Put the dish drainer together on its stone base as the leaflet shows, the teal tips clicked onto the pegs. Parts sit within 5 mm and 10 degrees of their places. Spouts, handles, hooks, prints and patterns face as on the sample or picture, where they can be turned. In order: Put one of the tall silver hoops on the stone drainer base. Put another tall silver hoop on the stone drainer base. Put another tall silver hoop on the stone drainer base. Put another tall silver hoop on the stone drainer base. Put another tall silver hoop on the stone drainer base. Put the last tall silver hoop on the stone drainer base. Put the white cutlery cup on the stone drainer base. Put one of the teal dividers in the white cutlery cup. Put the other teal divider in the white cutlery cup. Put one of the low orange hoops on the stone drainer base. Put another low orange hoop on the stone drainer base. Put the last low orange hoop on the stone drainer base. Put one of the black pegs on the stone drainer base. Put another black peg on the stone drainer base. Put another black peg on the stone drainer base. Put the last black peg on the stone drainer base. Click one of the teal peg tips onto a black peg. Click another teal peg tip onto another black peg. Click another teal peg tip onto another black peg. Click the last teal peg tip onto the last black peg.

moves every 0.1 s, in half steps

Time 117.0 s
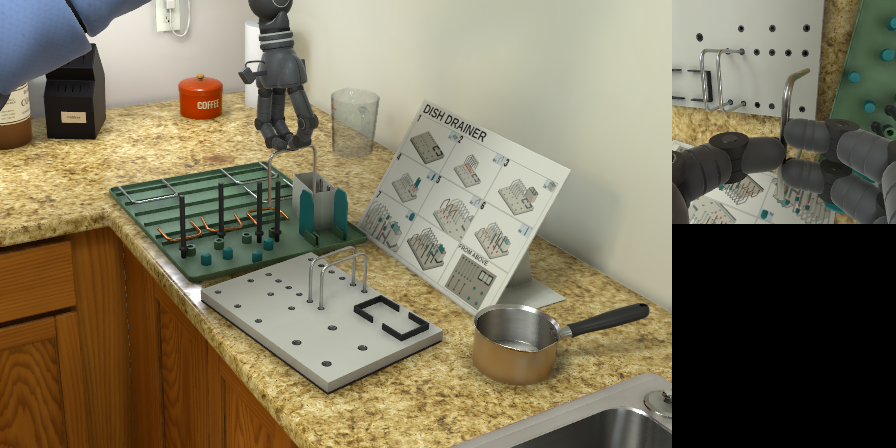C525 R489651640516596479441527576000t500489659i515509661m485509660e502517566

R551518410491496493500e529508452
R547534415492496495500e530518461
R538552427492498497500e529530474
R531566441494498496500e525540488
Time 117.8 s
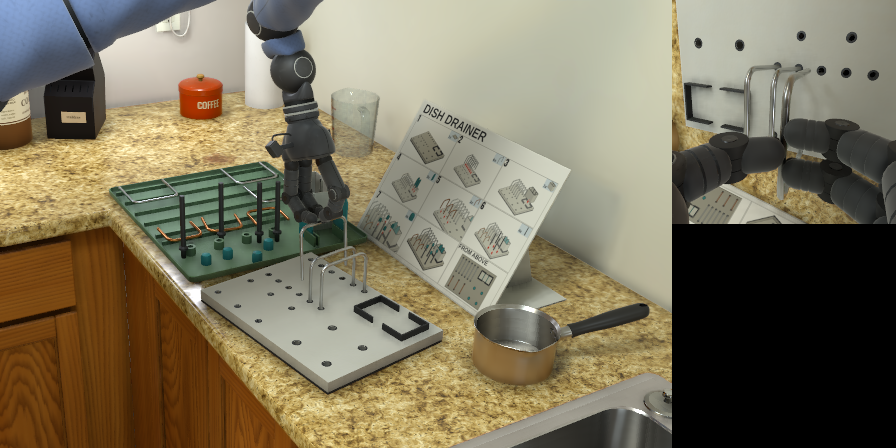C525 R503676615522593472440536572000t500489659i515509661m485509660e512529557

R499530496e507526508
R497516499
hold
hold
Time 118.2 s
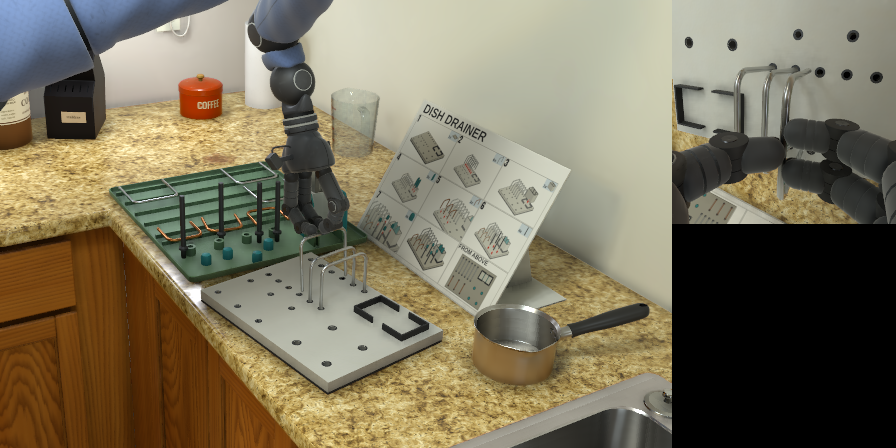C525 R504680615522593472440536572000t500489659i515509661m485509660e513532558

hold
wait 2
R496496501t500502498i500496497m500496497
hold
R496496501
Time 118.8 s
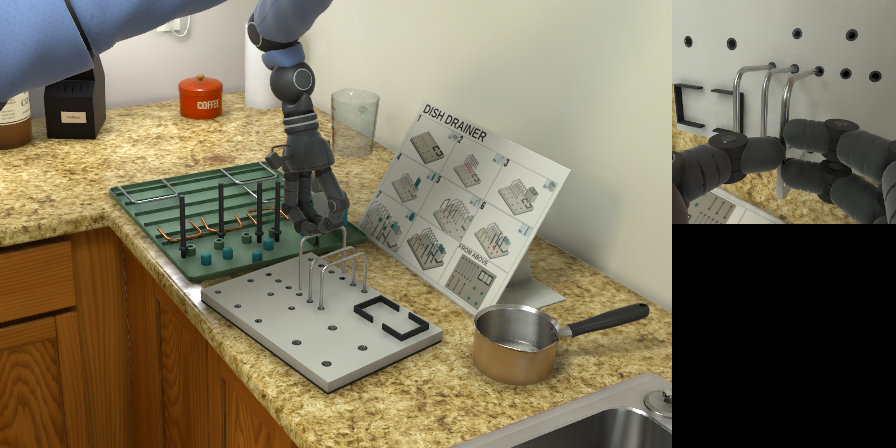C525 R504680615522593472440536572000t500488659i515509660m485509660e512532558

hold
hold
R497498499
R497500499
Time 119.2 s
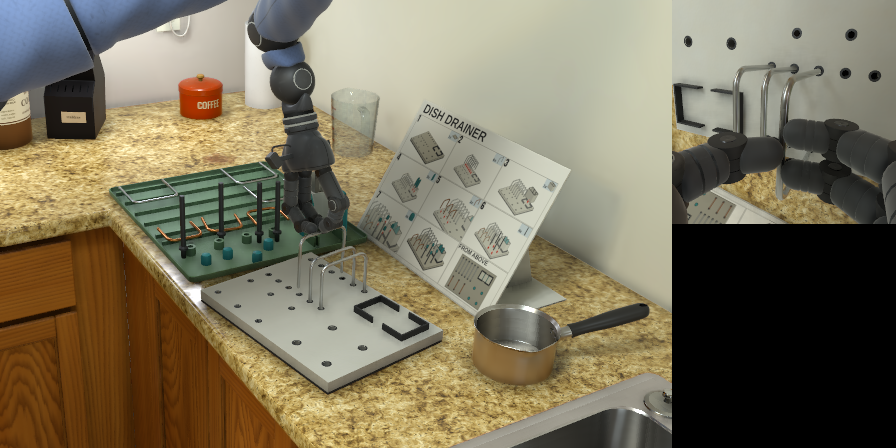C525 R504680615522593472440536572000t500488659i515509660m485509659e512532559

R497502499
R497502497502500499500
R497502497
R499502498501498497500
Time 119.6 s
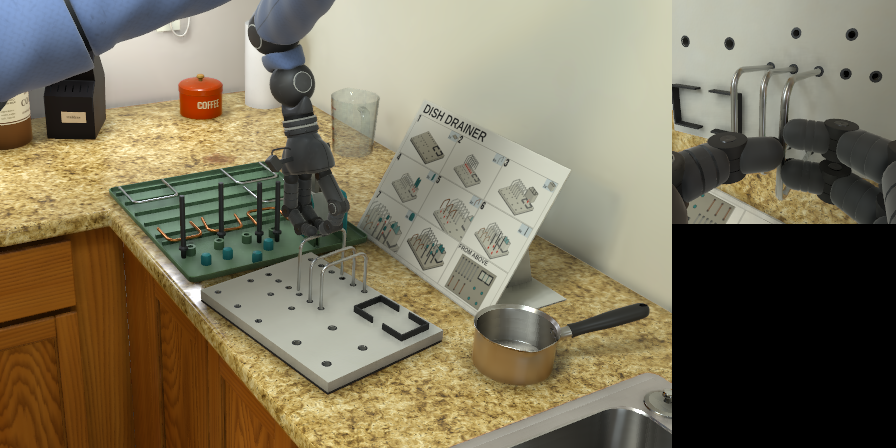C525 R504681615522594473440535572000t500488659i515509660m485509659e513533558

hold
hold
hold
R495498498
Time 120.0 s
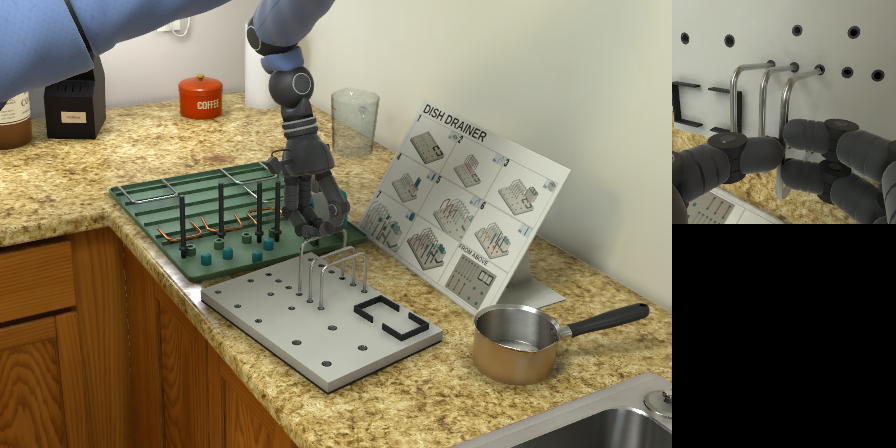C525 R504681615524593473440536571000t500488659i515509660m485509659e513533558

R497500497
R497502499500502500500
R497502499t500503499i500497498m500498499
R496504500
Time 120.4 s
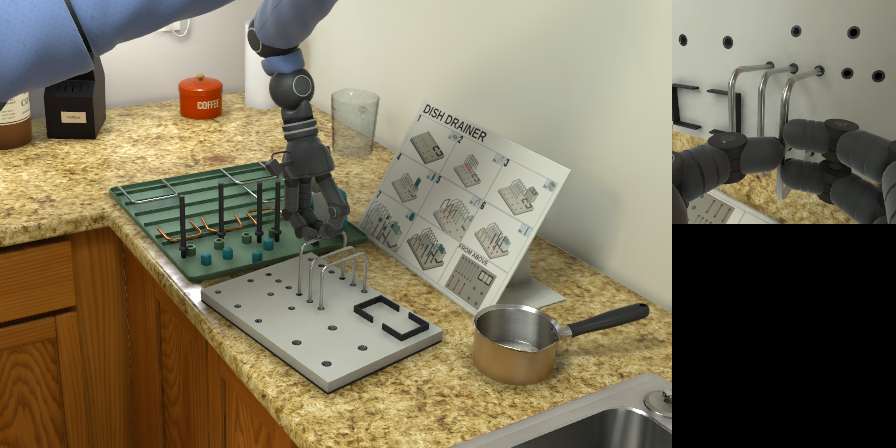C525 R504682614523593473440536572000t500488659i515509660m485509659e513534559

R496504500
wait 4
R497498499
hold
hold
R497500499503500501500t500505497i500496498m500496498
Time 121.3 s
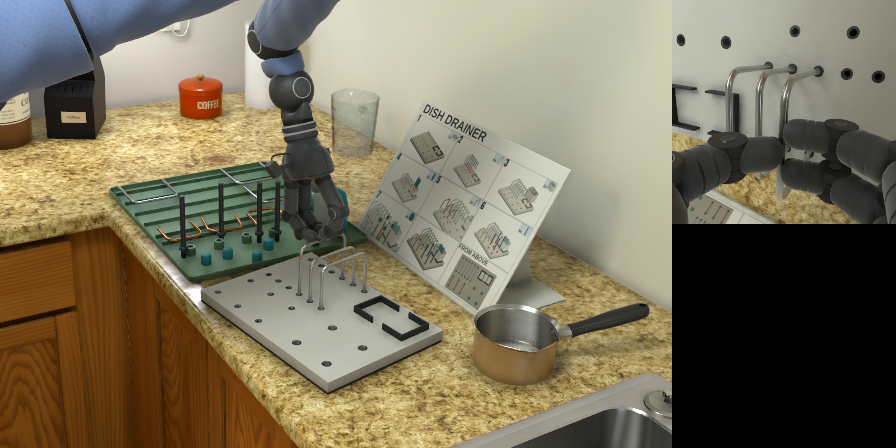C525 R504683615523593473440536572000t500488659i515509660m485509659e513534559

R497502499507500506500t500506497
R497506499513500510500
R497508499516500513500i500495498
R497510499515500511500e534536438
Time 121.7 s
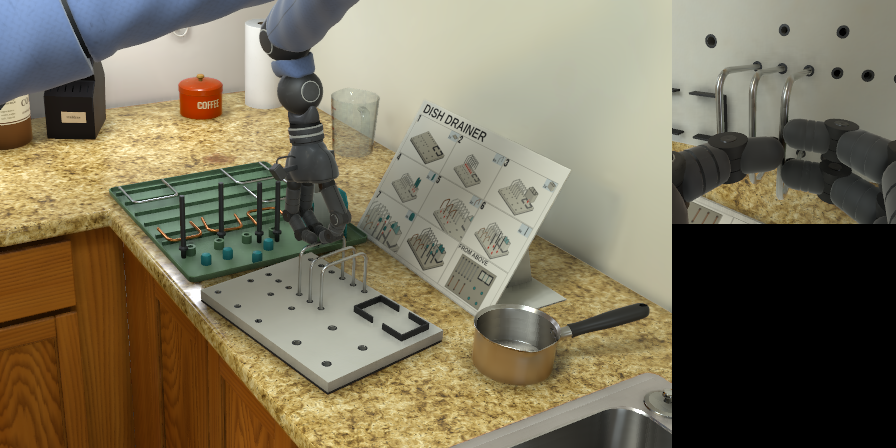C525 R504684615517596480439527574000t500488659i515509660m485509660e517536550

R496512500509500507500e528540455
R497514499504500505500e520536473
R496514500503500503500e514528482
R496514500503500503500
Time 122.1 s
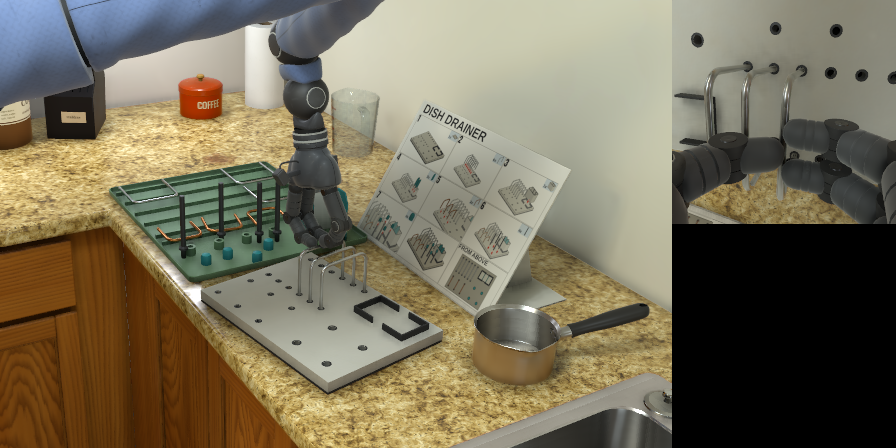C525 R503687615513598485438520576000t500488658i515509660m485509660e521542543

R497516499
R497512497
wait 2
R497508497t500503499i500497498m500497498
R497506497t500501500i500499500m500499500
R497504497t500499500i500501500m500501500
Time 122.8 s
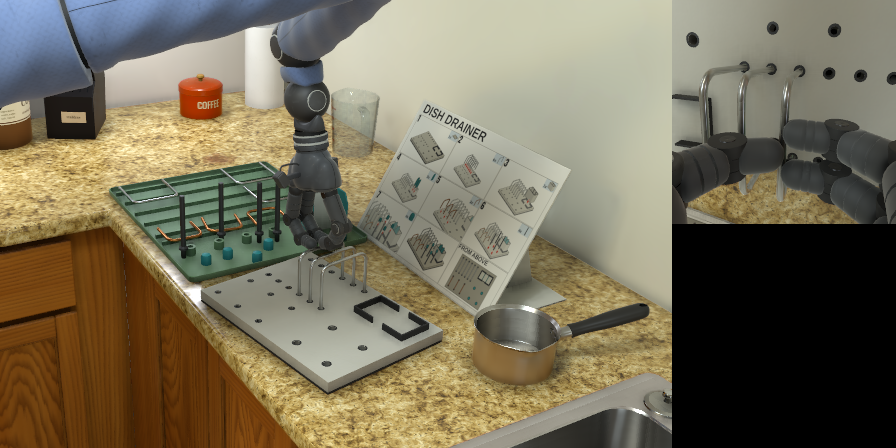C525 R503688615512598485438519576000t500488657i515509659m485509659e522543542

R497500497t500498500i500503500m500503500
R497492497t500496500i500504500m500505500
R496482500t500494501i500508501m500507501
R493464503502500499500i500507501m500506501
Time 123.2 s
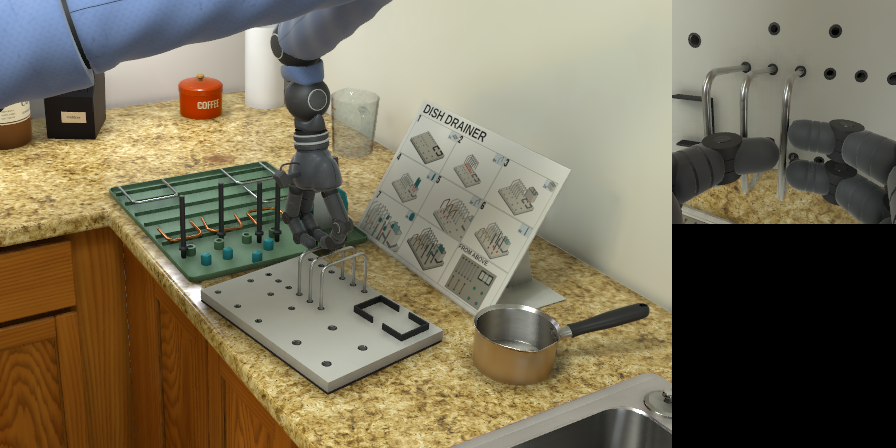C525 R504686615512598485438519576007t500484657i515513659m485514659e522542542

R488452507t500497501
R477446518501502502500m500502500
R467448532501502502500e485472521
R455456545501502502500m500501500
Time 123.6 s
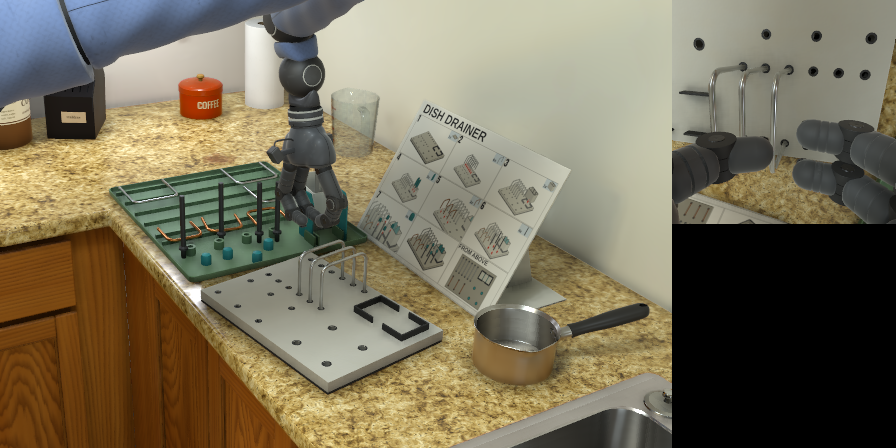C525 R500676619511598487438518577014t500481658i515518660m485517660e520537542

R443468557503502501500
R432480567503502501500
R426490574503504503500e472502573
R423496577503504503500e469504576
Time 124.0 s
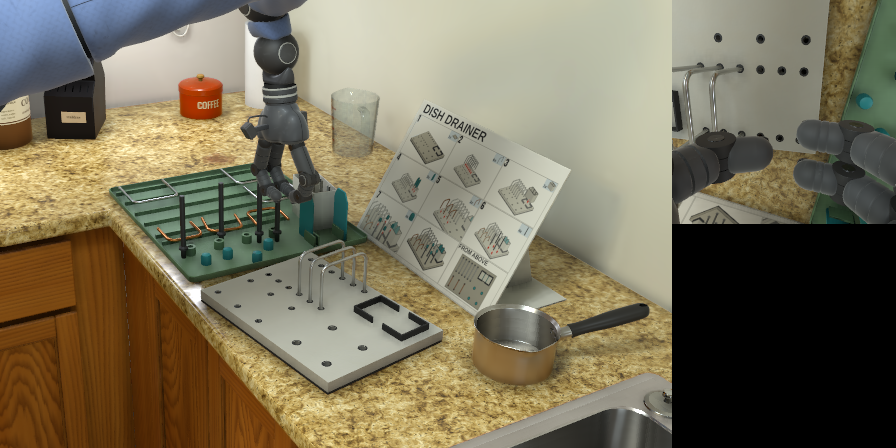C525 R486672633510599488439516578015t500481658i515518660m485518660e515535555

R420498576505504502500e469510574
R420498576505504502500e468514572
R421498578506504504500e465514571
R420498580e462516573
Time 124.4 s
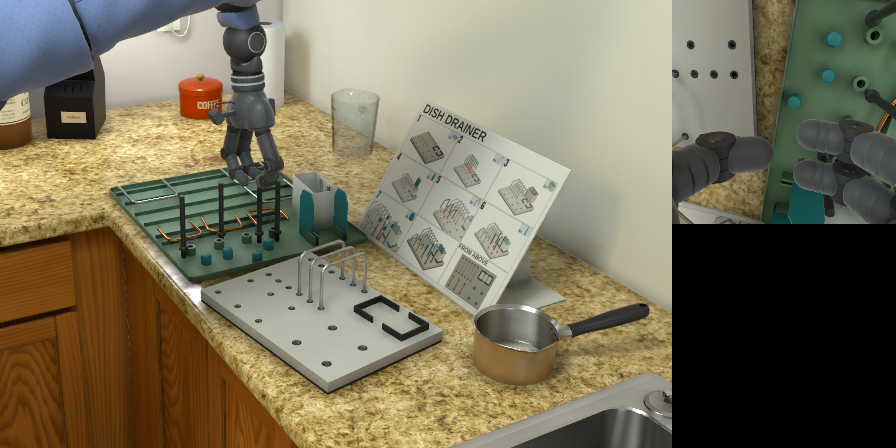C525 R470672649508599490442512580015t500481658i515518660m485518660e507536572

R422498580505504502500e459518572
R419498579505504502500e460518567
R420498576506504504500e457518566
R421498578506504504500e453520567
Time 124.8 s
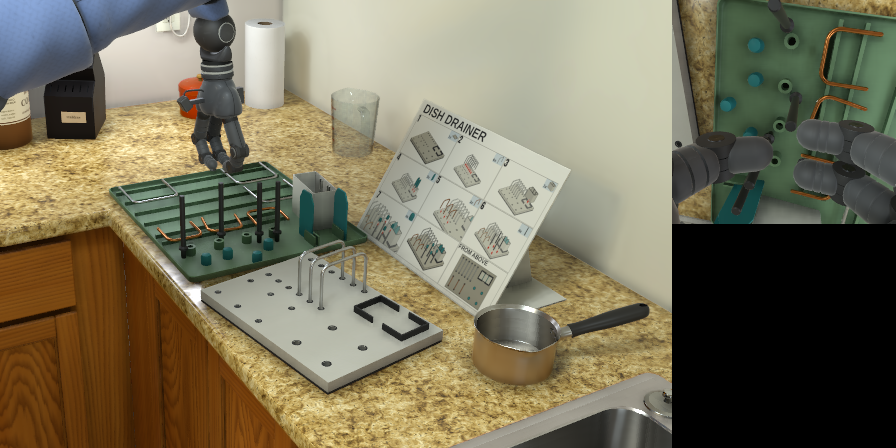C525 R456672664506600493443509582015t500481658i515518660m485518660e497538587

R422498580505504502500e451518566
R419500579505504502500e446518566
R421502578505502502500e445524564
R423506577505502502500e445528562
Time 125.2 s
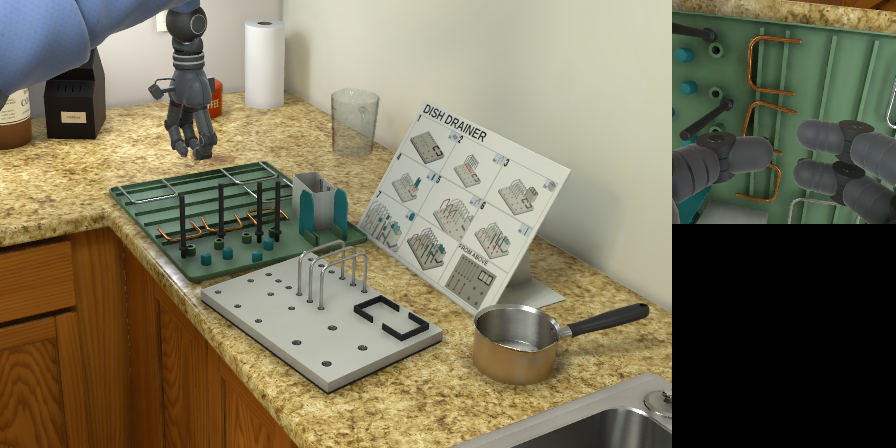C525 R437673683503600496446506584015t500481658i515518660m485518660e485542602

R424512575506504504500e442530561
R427528571
R433542565505502502500
R442558555505502502500
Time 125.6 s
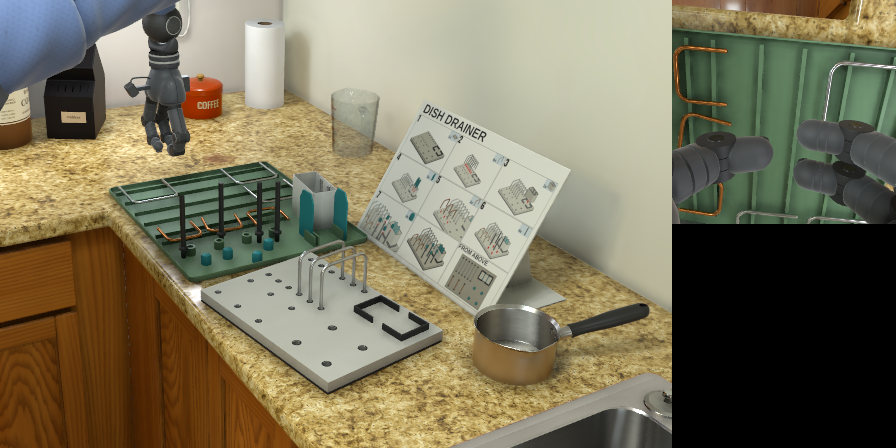C525 R422679699501600498447502585015t500481658i515518660m485518660e472549615

R456570543e460560541
R470578529504502500500e466560535
R478576519e477556524
R487564510
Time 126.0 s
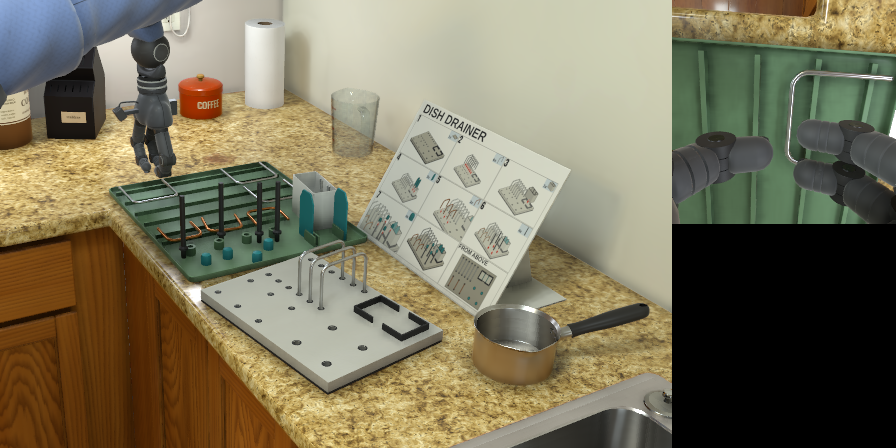C525 R415694706500600499449501586015t500481658i515518660m485518660e465560622

R493548505
R498530501
R497518499
hold
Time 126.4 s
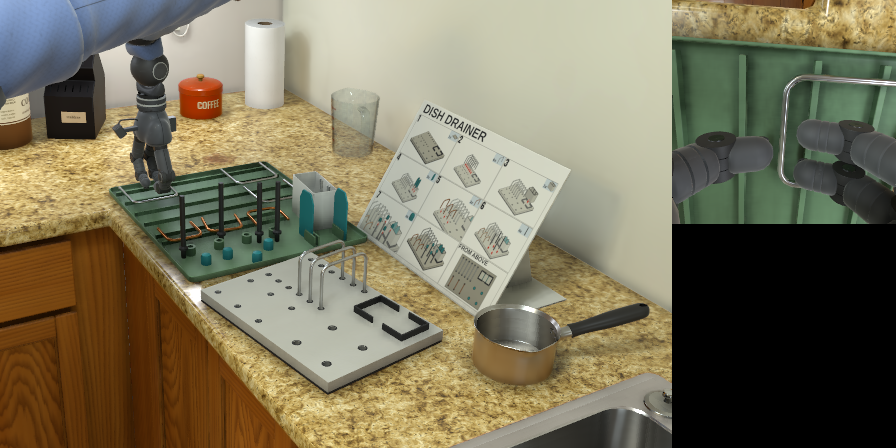C525 R415702707500600500449500586015t500481658i515518660m485518660e464566623

hold
hold
R497506499
R496516500
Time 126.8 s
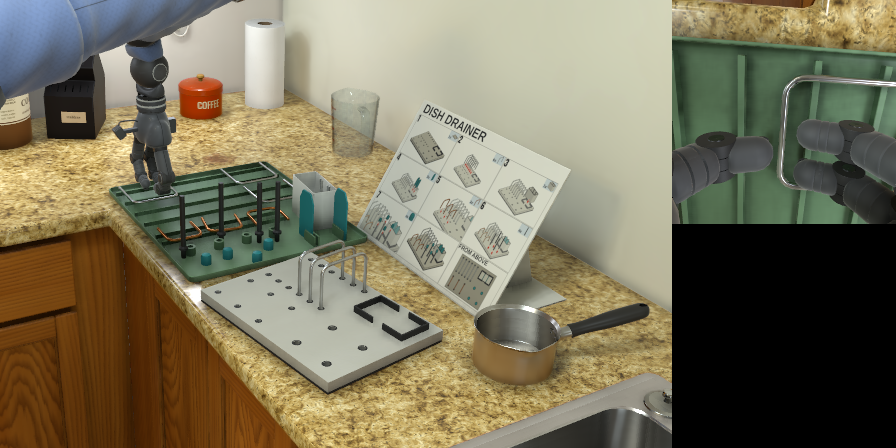C525 R415703707500600500449500586015t500481658i515518660m485518660e464567623

R496520500
R496518500
R497516499
R497514499t500504500i500496500m500496500
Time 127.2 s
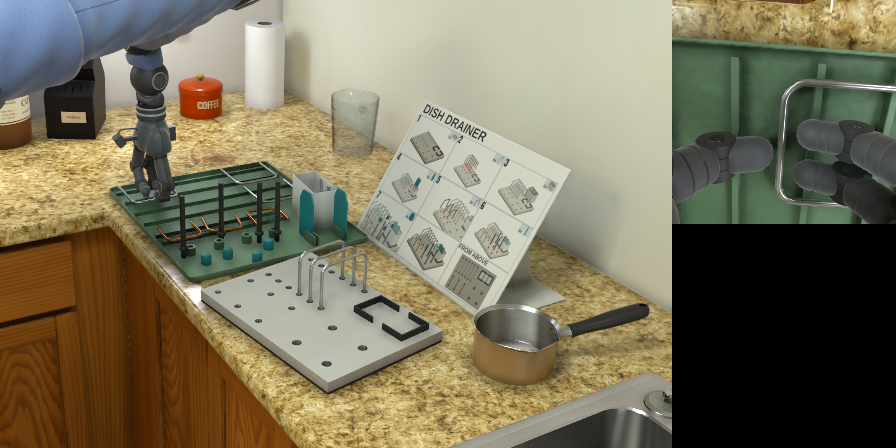C525 R414708707500600500449500586015t500481658i515518660m485518660e463570624

Rt500505500i500495500m500495500
R497502499i500495500m500495500
R497502499t500504500i500495500m500495500
Rt500503500i500495500m500495500
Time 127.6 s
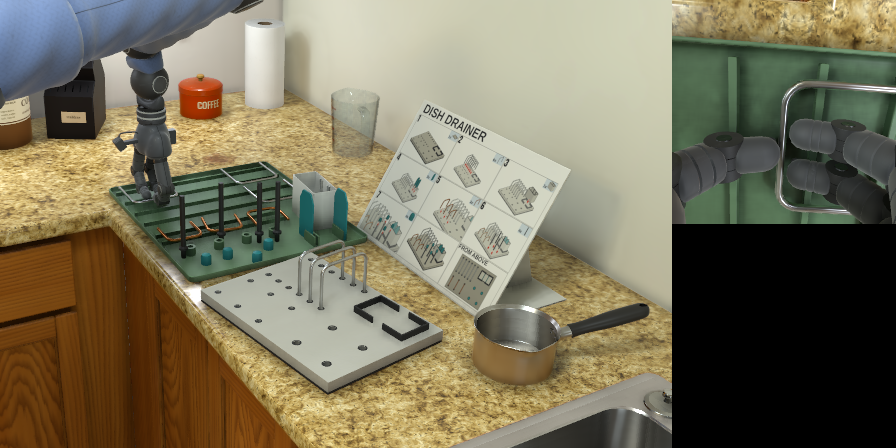C525 R414709707500600500449500586004t500486658i515512660m485512660e463571624

R498500501t500503500i500495500m500495500
Rt500499500i500500499m500500499
Rt500501499i500499499m500500499
Rt500503499i500497499m500498499
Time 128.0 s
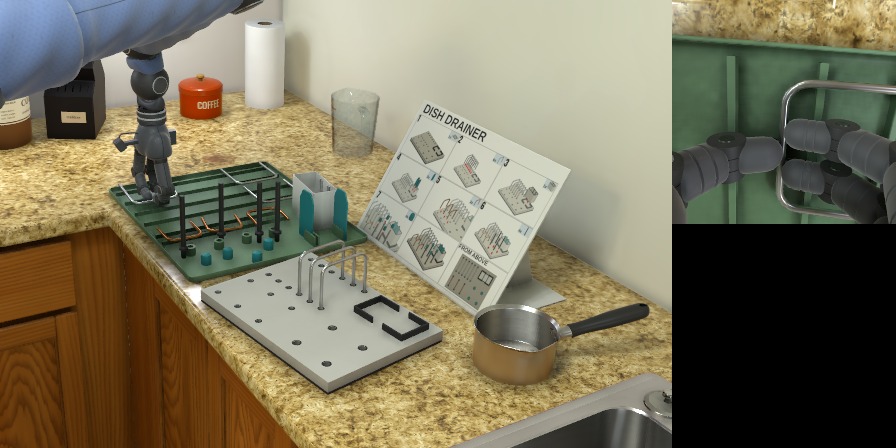C525 R415709707500600500449500586000t500487658i515509660m485510659e463571624

Ri500497499
Rt500503499
Rt500503498i500497499m500497499
R497490499
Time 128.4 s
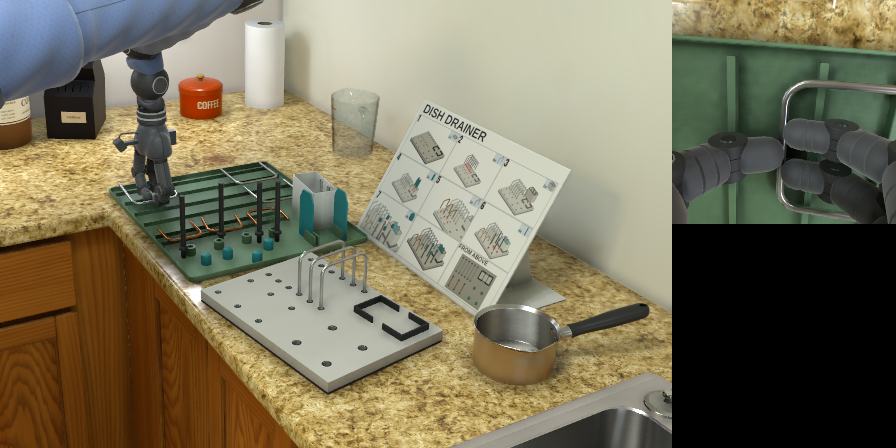C525 R415709707500600500449500586000t500488659i515509660m485509660e463571624

R497482499
R497466499e501478497
R497452499e499470498
R497436499e502462495
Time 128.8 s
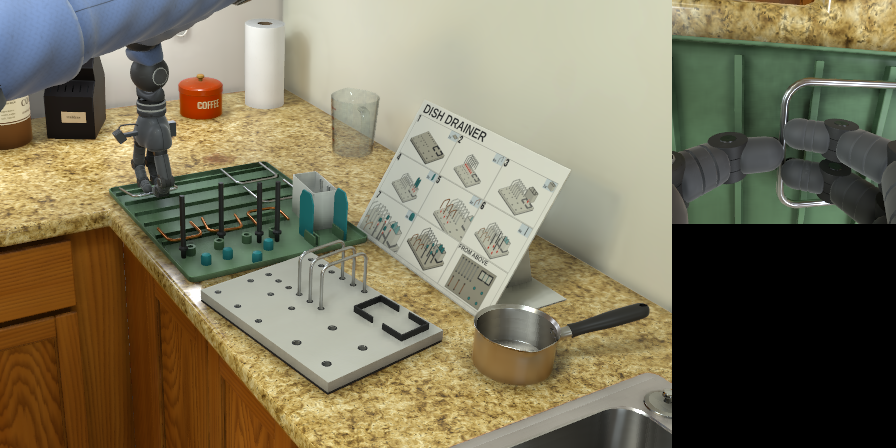C525 R415703707500600500449500586000t500488659i515509660m485509660e464567623

R497424497e505456492
R499414496e506452489
R504406494e506444487
R511404485497500499500e507442484
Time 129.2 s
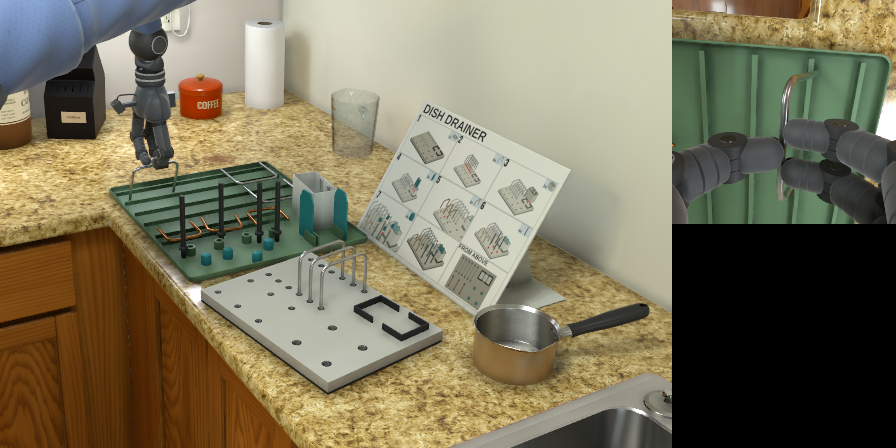C525 R415686706500600501448500586000t500488659i515509661m485509660e466555620

R521402477496500500500e515440477
R531410464495498498500e521442471
R542420454494498496500e529446463
R552432441492498497500e533452459
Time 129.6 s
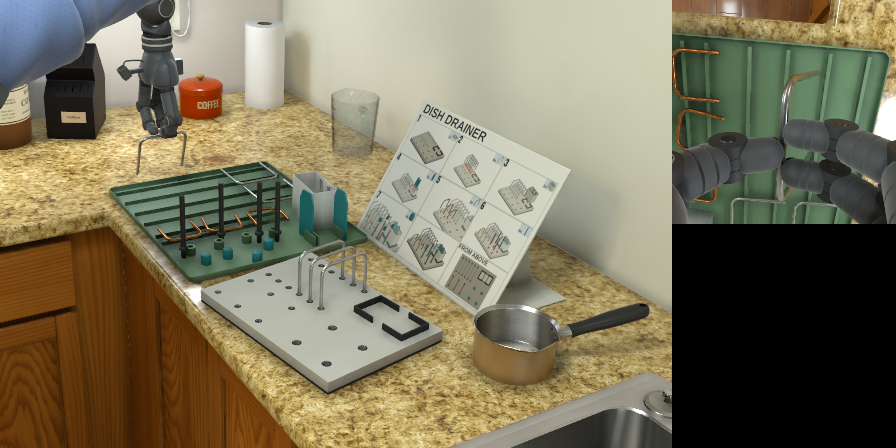C525 R422667699502600498448502585000t500488659i515509661m485509660e472542613

R562444433490498495500e534450455
R568458426490496495500e523434455
R571466423491496493500e522436453
R573470422491496493500e530454450
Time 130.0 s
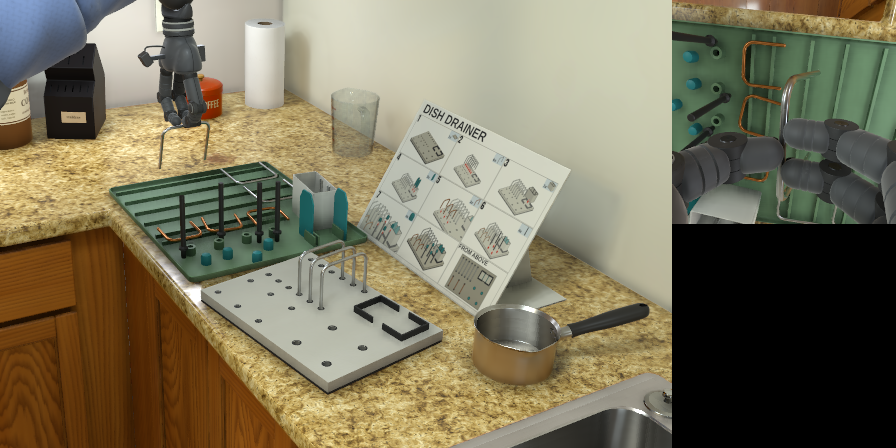C525 R436658685506600493446509584000t500488659i515509661m485509660e479528602

R574476420489496494500e536472450
R574476420490496495500e536474450
R575476422489496494500e534474448
R575476422489496494500e532478449
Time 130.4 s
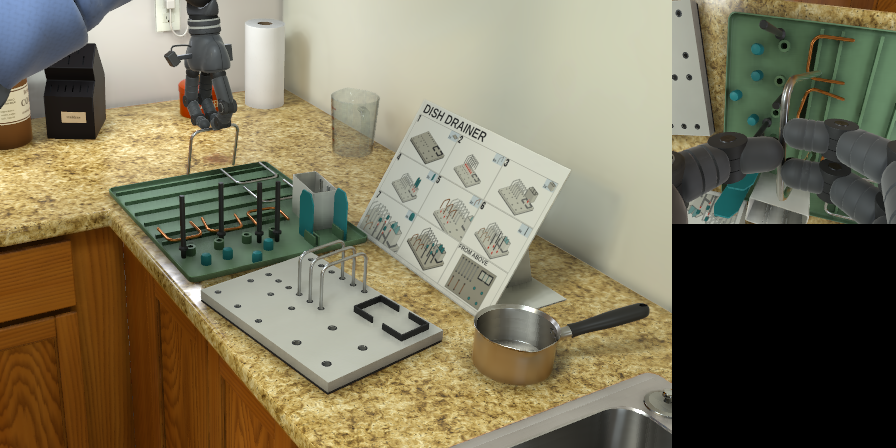C525 R453653668510599487444516581000t500488659i515509661m485509660e487521589

R574476420489496494500e531478447
R572476421491496493500e517458449
R574476420491496493500e503446452
R573478422489496494500e507458452
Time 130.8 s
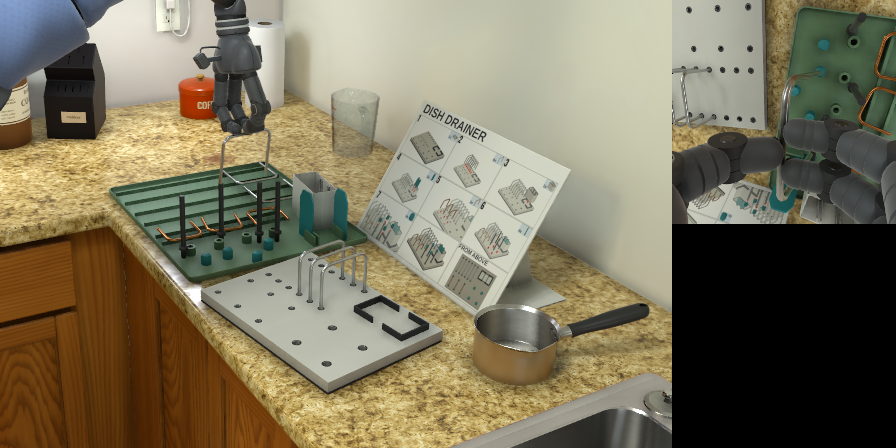C525 R469649650514597481442524578000t500488659i515509661m485509660e491512577

R572486421489496494500e520480452
R573498422491496493500e528494455
R572512425491496493500i500496497e528502461
R566532432492498495500e528516472
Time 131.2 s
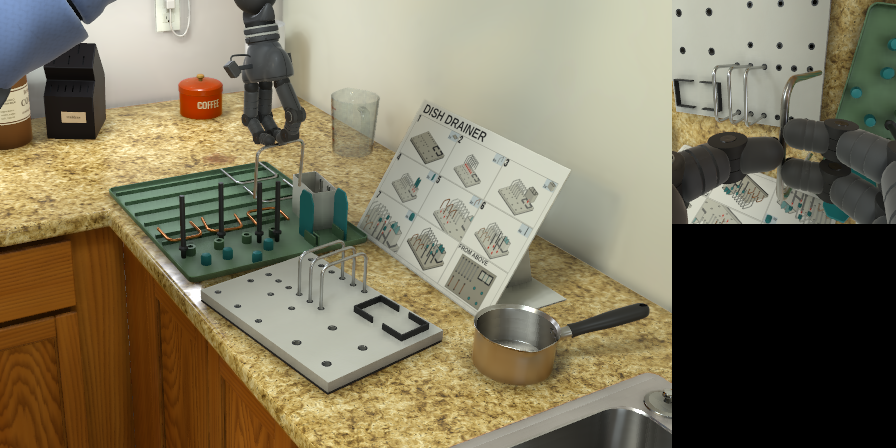C525 R486648634519595476441531574000t500488659i515509660m485509660e497508566

R555550438492498495500e528530483
R543566451493498494500e532548494
R534580461496498495500e539568500
R522584474497498497500
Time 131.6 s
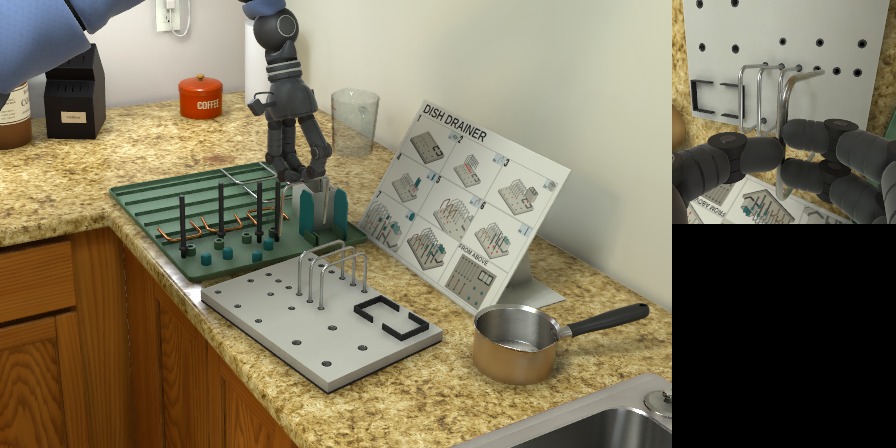C525 R496662623522593472441536572000t500488659i515508660m485509660e503517563

R513580484
R505564492
R500550494
R497530497
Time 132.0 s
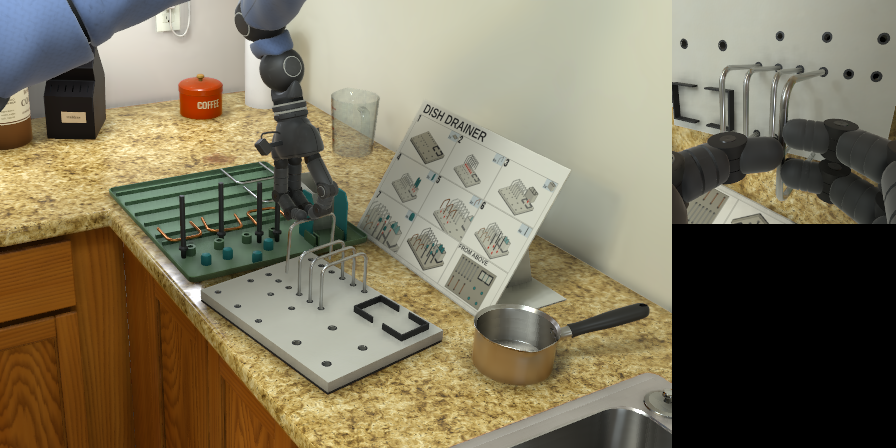C525 R499677620522593471441537571000t500488659i515508660m485509660e507528566

R496516500e500514511
hold
hold
R497496499
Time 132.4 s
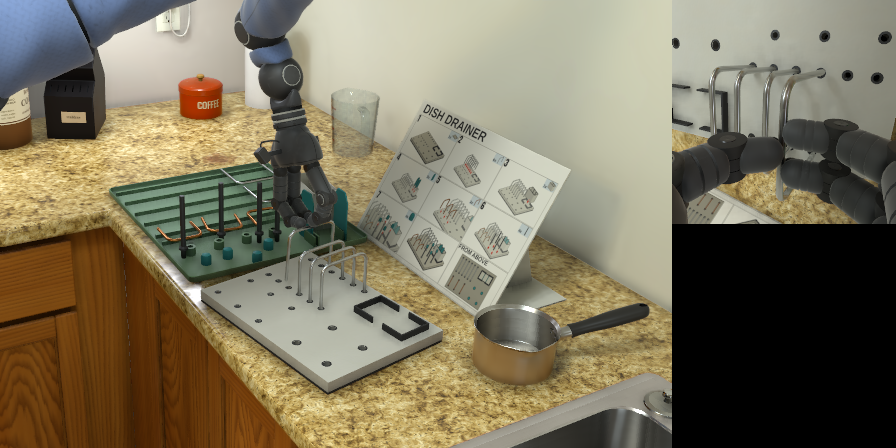C525 R498680620523593471441537572000t500488659i515508660m485509660e507529567

Rm500497498
R497498499
R496500500499500498500
R496500500497500497500
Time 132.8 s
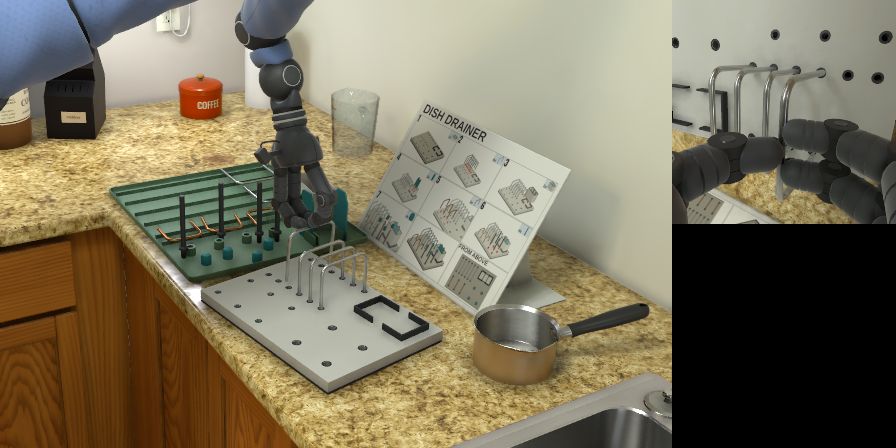C525 R499680620523593471441537572000t500488659i515508660m485509660e507529567

R496502501496500495500
R496502501498500494500
R496502500498500494500
R496502500496500495500
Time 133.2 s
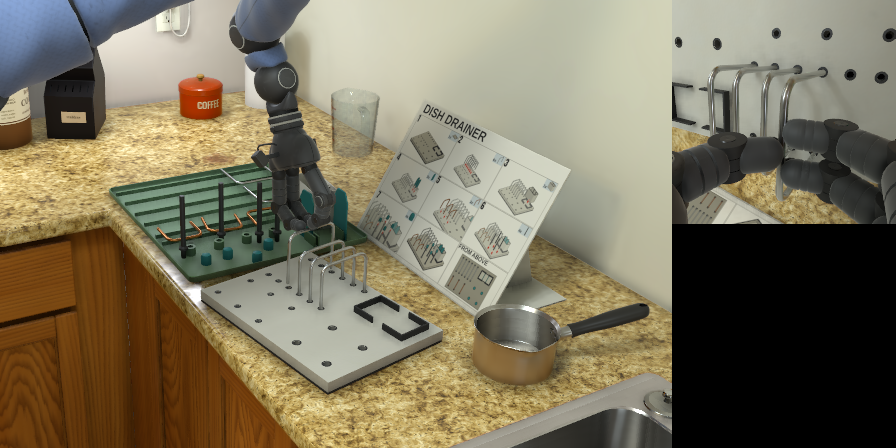C525 R498681620526591469442541571000t500488659i515508660m485509660e505530571

hold
hold
hold
R499498498
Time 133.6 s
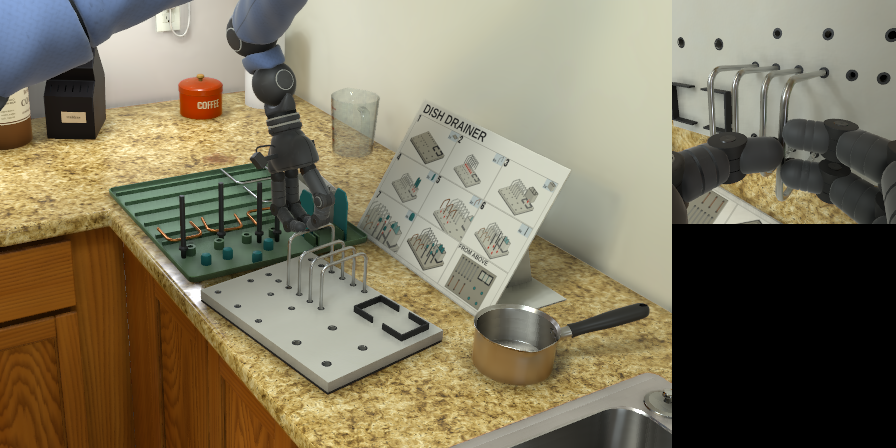C525 R498682620527591468442542570000t500488659i515508660m485509660e504530573

R499500498
R498502501
R498504501
R496504500
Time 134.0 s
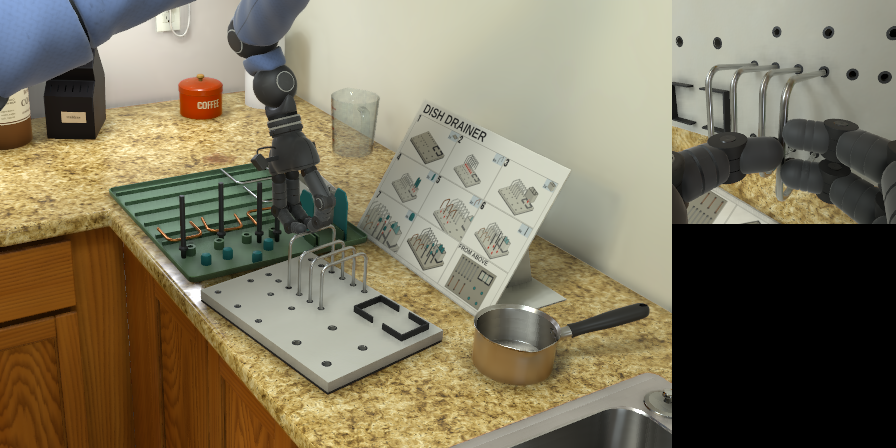C525 R499682620527591468442542570000t500488659i515508660m485509660e504531573

R496502500
R497500499
hold
Rt500503499i500497499
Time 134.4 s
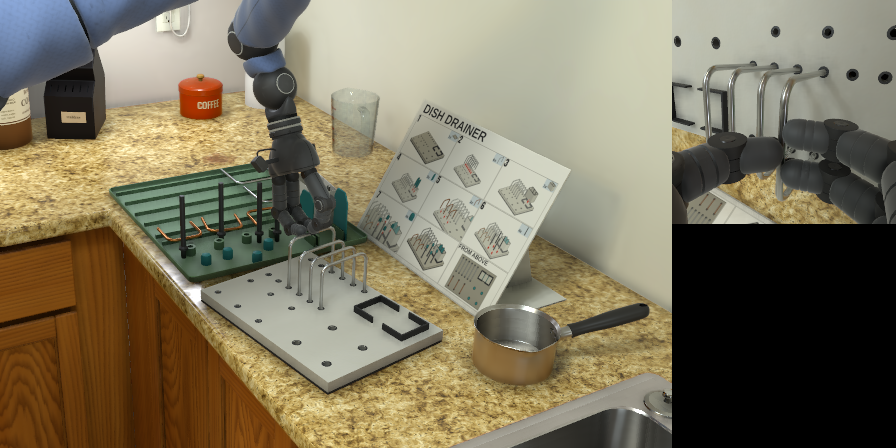C525 R499683620527591468442542570000t500488659i515508660m485508660e504532573

hold
R496498500501500502500t500504498m500496497
R496500500505500507500t500505497i500496498m500495497
R497504499513500510500t500506497
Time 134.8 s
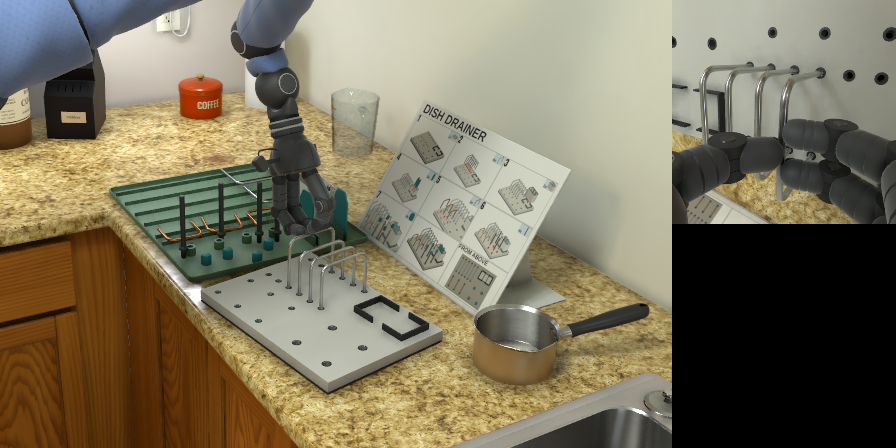C525 R499684620524592470441539571000t500488659i515508660m485508660e506532571

R499506496518500514500e551526422
R499508496522500517500e563542403
R497514497518500514500e552544420
R497518499513500510500e534534448
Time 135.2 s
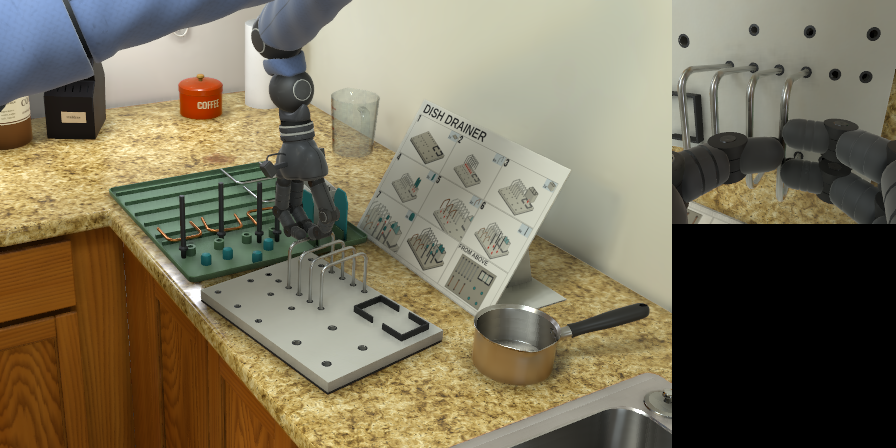C525 R499686620515597482438523575000t500488658i515508660m485509660e516537555

R494518502507500508500e523534470
R494516502506500504500e520538475
R496512500
hold
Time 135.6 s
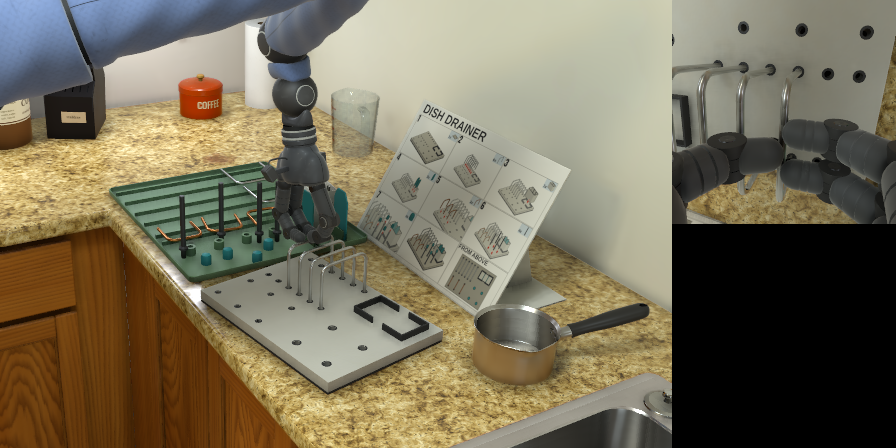C525 R498687621512598485438519576000t500488657i515508660m485508659e519542550

hold
Rt500503499i500498499m500498499
R497506499t500500501i500499500m500499500
Rt500498500i500501500m500501500
R497502497t500497500i500503500m500503500
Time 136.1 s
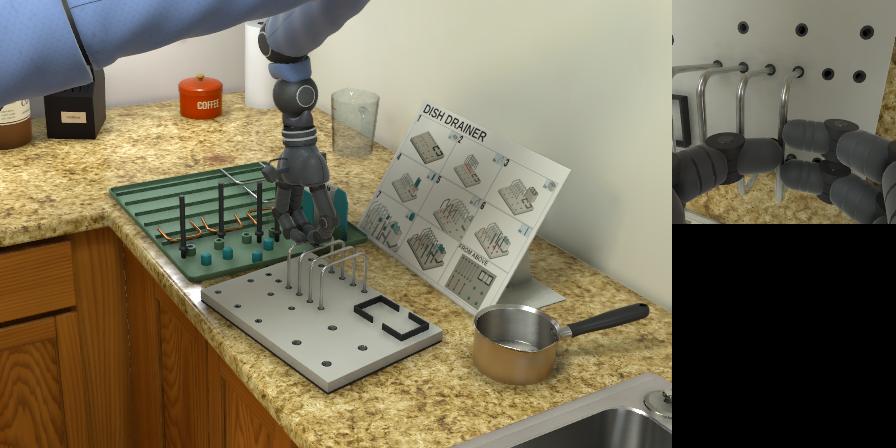C525 R498688621512598485438519576000t500487657i515509659m485509659e519542550

R497492497t500496501i500505501m500505501
R497480499t500493501i500509501m500509501
R494462507t500495501
R492452514t500498501
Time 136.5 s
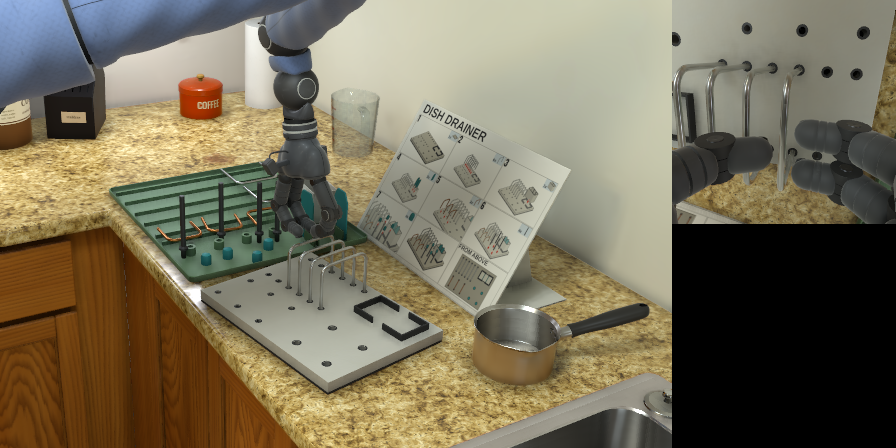C525 R498683621512598485438519576015t500480658i515517660m485517660e519540549

R487446528501500502500
R485448544501502502500
R480456564503504501500e477482541
R475468580503504501500e473490558
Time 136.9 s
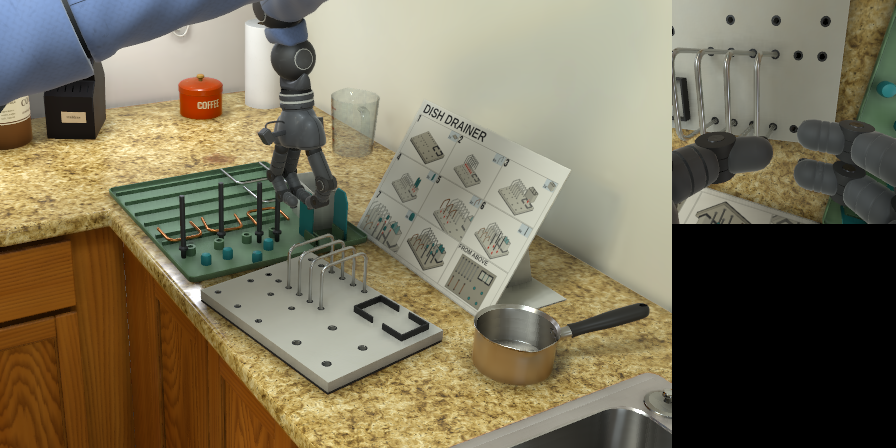C525 R496674630511598486439517577015t500481659i515518660m485518660e516535553

R472480594503502503500e471502569
R469490602503502503500e468512577
R467496607505504502500e465518580
R467498609507504502500e462520579
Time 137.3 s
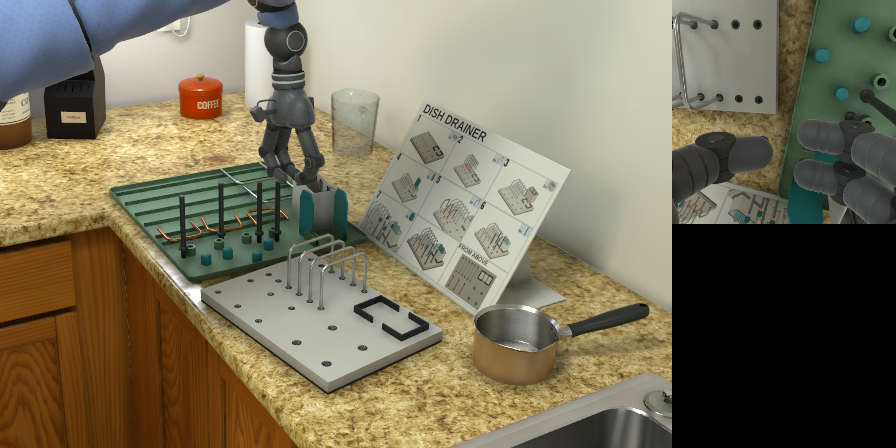C525 R490672651508599488440515579015t500481659i515518660m485518660e509536569

R467498609505504502500e459522578
R467498609505504502500e456524579
R467496609507504502500e453526578
R467498609507504502500e449526578
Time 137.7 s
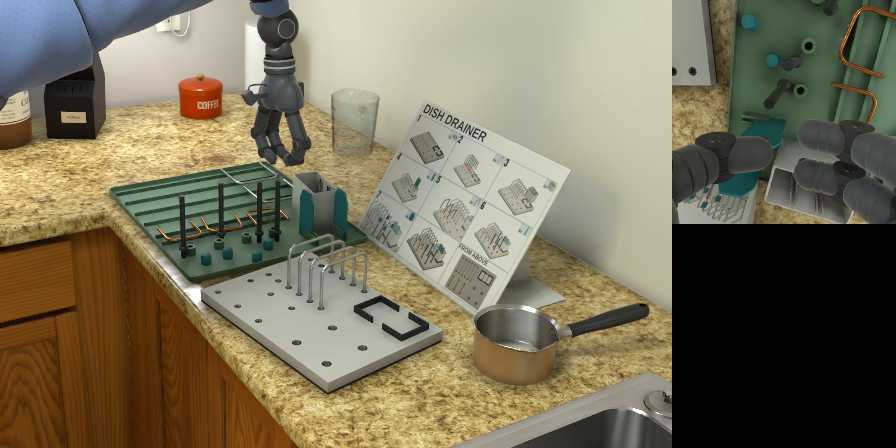C525 R483672678506599491443510581015t500481659i515518660m485518660e499539586

R467498607505504502500e445528575
R467498609505504502500e440532577
R467498609507504502500e437534576
R467498609507504502500e431536576
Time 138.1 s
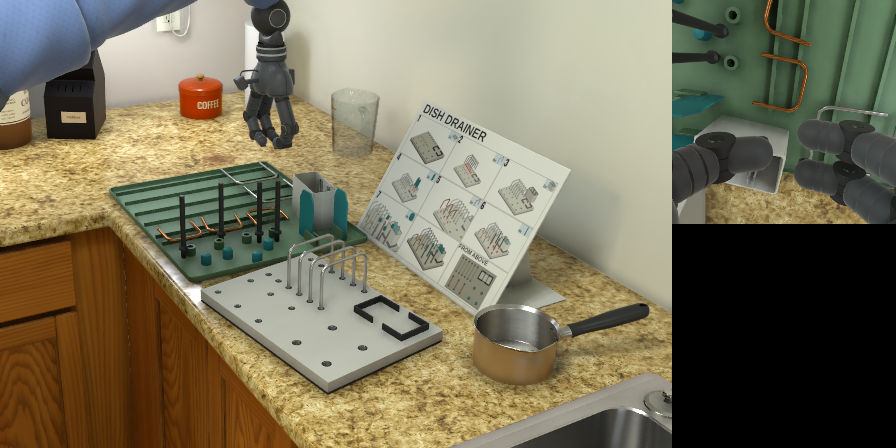C525 R477672702503600494445507583015t500481659i515518660m485518660e486545602

R467504607507504502500e425544578
R468512607507504502500e417552579
R470524600505504502500
R472538593505502502500
